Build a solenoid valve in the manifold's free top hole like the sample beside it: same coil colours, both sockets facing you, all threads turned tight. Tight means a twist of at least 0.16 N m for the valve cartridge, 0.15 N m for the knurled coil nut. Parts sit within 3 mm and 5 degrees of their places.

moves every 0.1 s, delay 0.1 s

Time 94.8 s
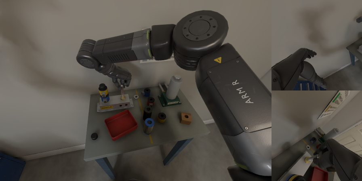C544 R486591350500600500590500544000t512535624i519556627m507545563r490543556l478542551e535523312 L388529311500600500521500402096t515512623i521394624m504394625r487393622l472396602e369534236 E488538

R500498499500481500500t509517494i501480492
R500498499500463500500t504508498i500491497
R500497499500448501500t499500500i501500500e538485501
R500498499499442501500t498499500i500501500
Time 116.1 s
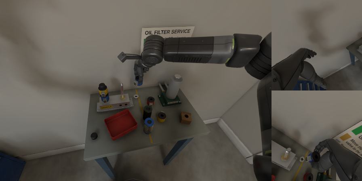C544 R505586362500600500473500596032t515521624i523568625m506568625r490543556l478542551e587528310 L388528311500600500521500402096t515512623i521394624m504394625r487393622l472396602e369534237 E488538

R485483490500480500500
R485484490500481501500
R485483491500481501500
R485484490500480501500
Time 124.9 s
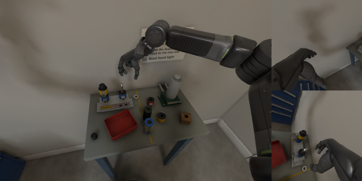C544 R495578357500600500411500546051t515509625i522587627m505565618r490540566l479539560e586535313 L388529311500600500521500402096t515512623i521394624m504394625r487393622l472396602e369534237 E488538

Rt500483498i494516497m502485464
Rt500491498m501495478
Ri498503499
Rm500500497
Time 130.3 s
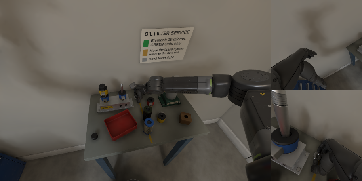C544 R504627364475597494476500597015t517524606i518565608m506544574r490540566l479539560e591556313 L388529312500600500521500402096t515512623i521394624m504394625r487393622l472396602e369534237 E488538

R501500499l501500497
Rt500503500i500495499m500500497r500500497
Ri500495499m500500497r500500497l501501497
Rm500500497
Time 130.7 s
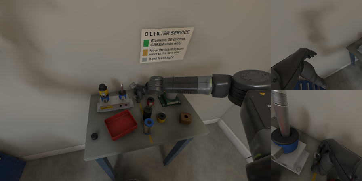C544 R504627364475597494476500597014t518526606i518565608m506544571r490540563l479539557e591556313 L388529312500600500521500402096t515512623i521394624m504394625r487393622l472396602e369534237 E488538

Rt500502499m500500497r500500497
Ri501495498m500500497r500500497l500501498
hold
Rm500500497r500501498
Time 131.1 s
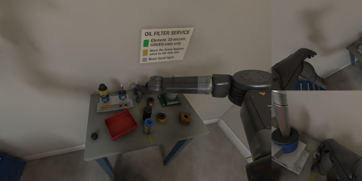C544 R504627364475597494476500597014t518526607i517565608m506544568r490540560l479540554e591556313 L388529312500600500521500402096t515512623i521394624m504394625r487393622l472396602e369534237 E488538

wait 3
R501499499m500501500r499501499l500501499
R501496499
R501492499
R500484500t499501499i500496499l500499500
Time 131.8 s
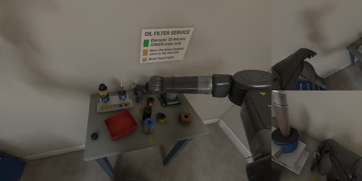C544 R504627364475597494476500597014t518526607i518565608m506544565r490542558l478542552e591556313 L388529312500600500521500402096t515512623i521394624m504394625r487393622l472396602e369534237 E488538

R500477500t499500499m500500501r500500501l500499501
R501467499m500499502r500500502l501499502
R501458499
R501451499m500499502r500500502e504474497
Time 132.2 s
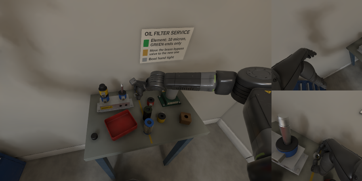C544 R504619364475597494476500597014t517525607i517565608m506544566r490542558l478541553e592553312 L388529312500600500521500402096t515512623i521394624m504394625r487393622l472396602e369534237 E488538

R500447499e502473497
R500446498e502474496
R498448497500499500500e501477496
R492456492500496500500e495480499
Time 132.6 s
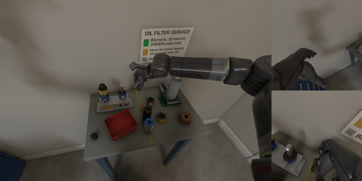C544 R504599364475597494476500597014t517525607i517565608m506543567r490542560l479541554e594543310 L388529312500600500521500402096t515512623i521394624m504394625r487393622l472396602e369534237 E488538

R483466487500493500500
R473477480500490500500
R466487475500488500500
R467496474500488500500
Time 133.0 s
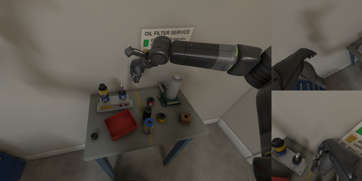C544 R497585359476597492468500595014t517525607i517565608m506543568r490542560l479541554e591536311 L388529312500600500521500402096t515512623i521394624m504394625r487393622l472396602e369534237 E488538

R472500478500490500500
R483503486500494500500e489497504
R491503492500497501500e494498502
R498502497500499501500
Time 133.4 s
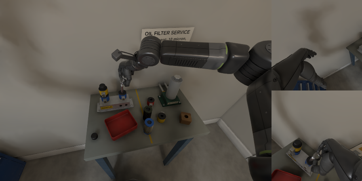C544 R486585351477597489456500590014t517525607i517565608m506543568r490542560l479541554e585536313 L388529312500600500521500402096t515512623i521394624m504394625r487393622l472396602e369534237 E488538

hold
hold
hold
R501499500
R500500500499500499500
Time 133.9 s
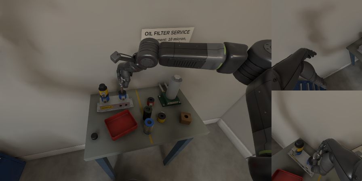C544 R485586350477597489455500589014t517525607i517565608m506543568r490542560l479541554e585535314 L388529312500600500521500402096t515512623i521394624m504394625r487393622l472396602e369534237 E488538

R499502501
R499503501
R500504500
R501504499
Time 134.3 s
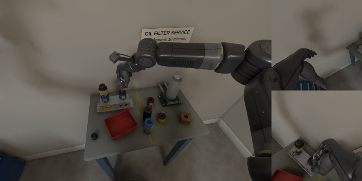C544 R485587351478597488455501589014t517525607i517565608m506543568r490542560l479541554e584536314 L388529312500600500521500402096t515512623i521394624m504394625r487393622l472396602e369534237 E488538

R502505499
R502505500
R501504500
R501505499
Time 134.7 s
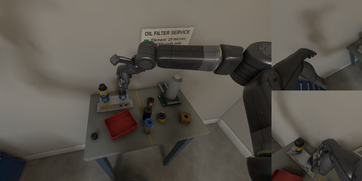C544 R485589351478597488455501589014t517525607i518564608m506543568r490542560l479541554e584537314 L388529312500600500521500402096t515512623i521394624m504394625r487393622l472396602e369534237 E488538

R501505499
R501505499
R501505500
R501504500
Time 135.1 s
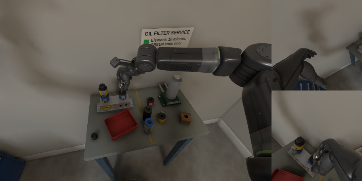C544 R485591351478597488455501589014t517525607i518564608m506543568r490542560l479541554e584538315 L388529312500600500521500402096t515512623i521394624m504394625r487393622l472396602e369534237 E488538

R501502500
R501502500
R501499500t500503499
hold
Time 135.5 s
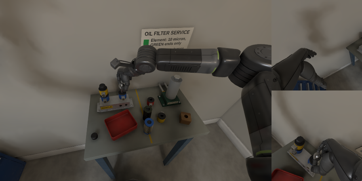C544 R485592351478597488455501589014t517525606i518564608m506543568r490542560l479541554e583539315 L388529312500600500521500402096t515512623i521394624m504394625r487393622l472396602e369534237 E488538

Rr500500499
Rm500501499
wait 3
R501500499t500503498i501497498m500500499r500500499l500500499
Rr500501498
R501501499m500500498l500501499
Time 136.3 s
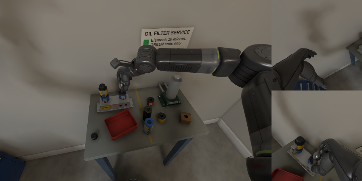C544 R485592351478597488455501589014t518526607i518564608m506544566r490542559l479540554e584539315 L388529312500600500521500402096t515512623i521394624m504394625r487393622l472396602e369534237 E488538

Rl500501499
R501501500
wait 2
R501504500
R501507500
R501515499
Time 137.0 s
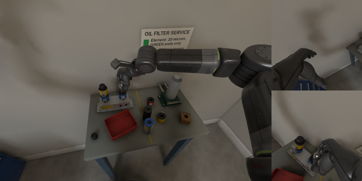C544 R485592351478597488455501589013t518526606i518565607m506544565r490542558l478541552e584539315 L388529312500600500521500402096t515512623i521394624m504394625r487393622l472396602e369534237 E488538

R501523499
R501526499
R501515500
R501507499
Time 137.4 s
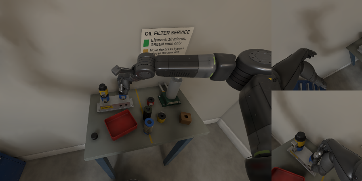C544 R485599350478597488455501589013t518527606i518565607m506544565r490542558l478541552e584542315 L388529312500600500521500402096t515512623i521394624m504394625r487393622l472396602e369534237 E488538

R501503499t499501499i500497499
Ri500499500
R501501500t500499500i500501500
Rt500498500i500501500
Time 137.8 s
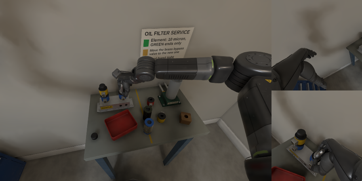C544 R485601350478597488455501589013t518527606i518566608m506544565r490542558l478541552e584544316 L388529312500600500521500402096t515512623i521394624m504394625r487393622l472396602e369534237 E488538

Rt500497500i500502499
Rt500497500i500502499
Rt499495500i499506500m500500502r500499501l500499501
Rm500499505r500500502l501498503
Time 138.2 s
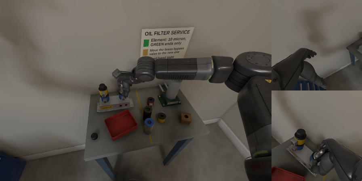C544 R485601351478597488455501589017t518524606i518568607m506544565r490542558l478541552e584544315 L388529312500600500521500402096t515512623i521394624m504394625r487393622l472396602e369534237 E488538

Rm500500506r500497504l500499503
Rm500500506r500497504
Rm500500505r500498504l500500502
R501496499r500500502
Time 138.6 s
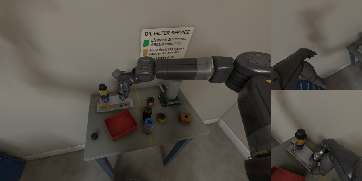C544 R485601351478597488455501589023t517520606i517573608m506544571r490540561l478540555e584544315 L388529312500600500521500402096t515512623i521394624m504394625r487393622l472396602e369534237 E488538

R501491499r500500502l500500502
R501479499r500500502l500500502
R502468499e501483497
R505461498r500501501e504479495
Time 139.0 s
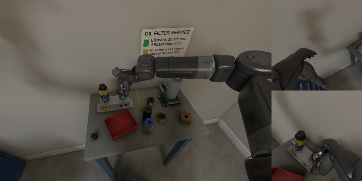C544 R485596350478597488455501589023t517520606i517573608m506544574r490539565l478540558e584540315 L388529312500600500521500402096t515512623i521394624m504394625r487393622l472396602e369534237 E488538

R509461496r500501501l501499502e508480493
R519468491l501500501
R527476488l501500501
R525486488
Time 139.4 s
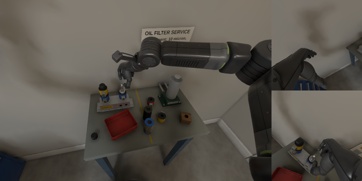C544 R490583348478597488455501589023t517520606i517573608m506544574r490540566l479539559e591534311 L388529311500600500521500402096t515512623i521394624m504394625r487393622l472396602e369534237 E488538

R516493492
R507498496
hold
R500499499500499500500
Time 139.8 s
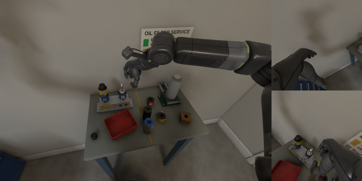C544 R495580346478597488455501589023t517520606i517573608m506544574r490540566l479540559e594534309 L388529312500600500521500402096t515512623i521394624m504394625r487393622l472396602e369534237 E488538

hold
hold
hold
Rt500500502i500501502m500500501
Rt500496509i500508511m499501512
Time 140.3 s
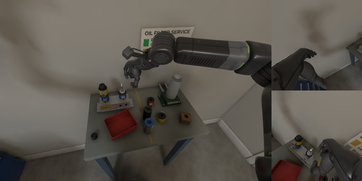C544 R495580346478597488454501589023t517520606i517573608m506544574r490540566l479540559e594534309 L388529312500600500521500402096t515512623i521394624m504394625r487393622l472396602e369534237 E488538

Rt500485516i501520517m498514535
Rt499474516i503527514m499537547
Rt499473508i506522505m501557537
Rt499483501i506511500m502545517
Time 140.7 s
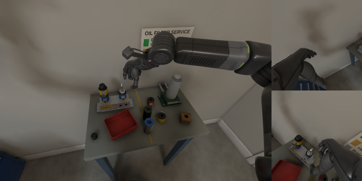C544 R495580346478597488454501589054t517506622i517594625m505555608r490540566l479540559e594534309 L388529312500600500521500402096t515512623i521394624m504394625r487393622l472396602e369534237 E488538

Rt499492498i504504499m501527502
Rm500512499
Rm500507500
hold
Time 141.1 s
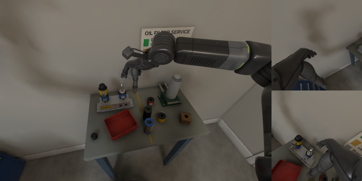C544 R495580346478597488454501589096t515488623i523606624m506604625r490540566l479540559e594534309 L388529312500600500521500402096t515512623i521394624m504394625r487393622l472396602e369534237 E488538

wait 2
R504500498t500511501i500495501m500494500
R507502497501499500500t500516501i500489501m500489500
R517506492503496499500t500516501i500488501m500488500
R527511487505492498500t499513500i501488500m500488500
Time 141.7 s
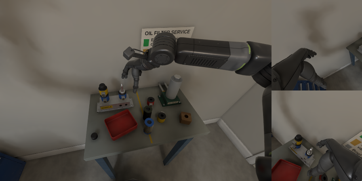C544 R496581345478597488454501589089t516497624i523600625m506601625r490540566l479540559e595535308 L388529312500600500521500402096t515512623i521394624m504394625r487393622l472396602e369534237 E488538

R538516481507489497500t499513500i501488500m500488500
R544519478507488498500t500507500i500489500m500488500e542515470
R549521477505487499500i500499500m500496500e546516462
R550522477503486501500t501506500i500499500m500499500r500500499l500500499
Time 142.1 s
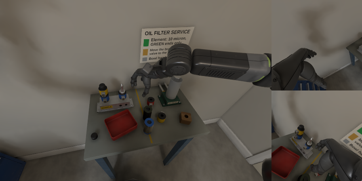C544 R509587339482598494443495582058t515512624i524585625m506586625r490540566l479540559e608539300 L388529312500600500521500402096t515512623i521394624m504394625r487393622l472396602e369534237 E488538

R549523478499485503500t500501500i500498500m500498500r500500501l500499500
R546523479496486505500t500502500i500495500m500495500r500500501
R539523483495488505500i500495500m500495500r500500501
R530523487496491504500t500503500i500499500m500499500r500500499
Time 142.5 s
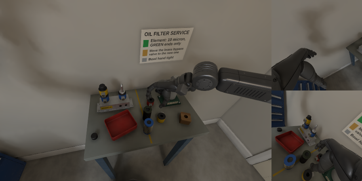C544 R529597330479597489427492568052t515515624i524581626m506581625r490540567l479539559e626550279 L388529312500600500521500402096t515512623i521394624m504394625r487393622l472396602e369535237 E488538

R518519492498494502500t500508499i500498499m500498499r500500497l500501498
R509514496499497501500t500501500i500499500m500499500r500500499l500501500
R503507498t500497500r500500501l500500501
hold
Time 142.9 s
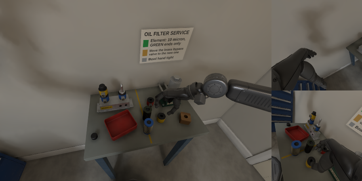C544 R536604327477596485423492563045t515520624i524579625m506579625r490540565l479539558e629552275 L388529312500600500521500402096t515512623i521394624m504394625r487393622l472396602e368535237 E488538

Rr500500501
hold
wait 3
R499500500
hold
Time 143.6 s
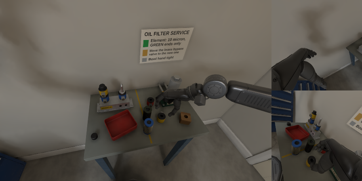C544 R536605327477596485423492563049t515515624i524579626m506579625r490540566l479539560e629552274 L388529312500600500521500402096t515512623i521394624m504394625r487393622l472396602e369534237 E488538

hold
hold
R500500499
R500503499500499500500
R499509499
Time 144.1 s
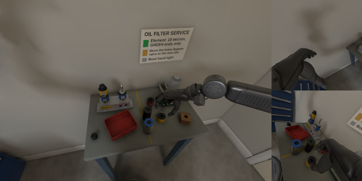C544 R536606327477596485423492563049t515515624i524579626m506579625r490540566l479539560e629552275 L388529312500600500521500402096t515512623i521394624m504394625r487393622l472396602e369534237 E488538

R499515500500498500500
R500520500
R500522499
R500520499
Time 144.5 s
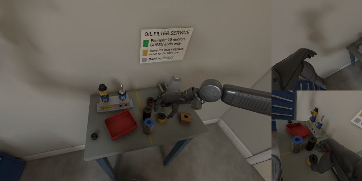C544 R535612327478596484422492562049t515515624i524579626m506579625r490540566l479539560e628553276 L388529312500600500521500402096t515512623i521394624m504394625r487393622l472396602e369535237 E488538

R500516499t500503500i500497500m500497500
R500510499i500498500m500499500
R500505499t500510499i500495499m500495499r500500498l500500498
Rt499500500i500499500m500499500r500500499l500500499
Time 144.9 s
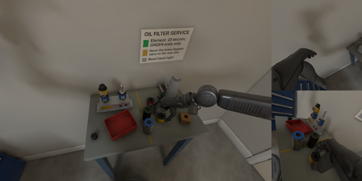C544 R535618327478596484422492562043t515518624i524577625m506577625r490540566l479539560e627554277 L388529312500600500521500402096t515512623i521394624m504394625r487393622l472396602e369535237 E488538

Rt500507499i500495499m500495499r500500499
Rt501513498i499492499m500493499r500500497l501501498
hold
Rt501517496i499491499m500492498r500500497l501501497
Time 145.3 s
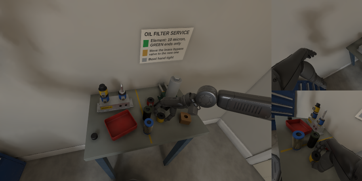C544 R535618327478596484422492562033t515524624i523572625m506572625r490540563l479540557e627554277 L388529312500600500521500402096t515512623i521394624m504394625r487393622l472396602e369535237 E488538

Rr500500497l500500498
Rt501519495i499490498m500489497l500500498
Ri499490498r500500497l500500498
Rr500500497l500501498
Ri499490498l500501498
hold
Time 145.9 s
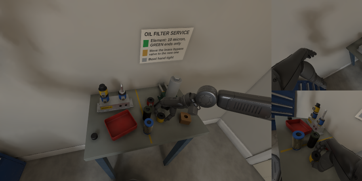C544 R535618327478596484422492562032t515524624i524571625m506571625r490540559l479540554e627554277 L388529312500600500521500402096t515512623i521394624m504394625r487393622l472396602e369535237 E488538

R500498500r500501498l500501498
R500495500
R500485499
R500474499t501520495r499502499
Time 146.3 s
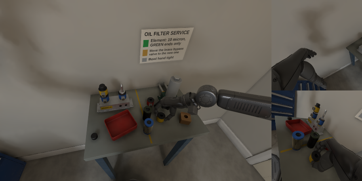C544 R535617327478596484422492562032t515524624i524570625m506571625r491541557l478542551e627554277 L388529312500600500521500402096t515512623i521394624m504394625r487393622l472396602e369534237 E488538

R500461500
R500451500
R499446500
R499447500500502500500e500488500
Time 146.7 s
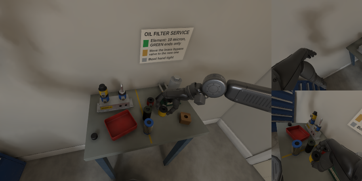C544 R535602327478596484422492562032t515524624i524570625m506571625r490542556l478542551e628552275 L388529312500600500521500402096t515512623i521394624m504394625r487393622l472396602e369534237 E488538

R497455501500506500500e499488501
R494466502500510499500
R490480503500514499500
R488489504500517500500
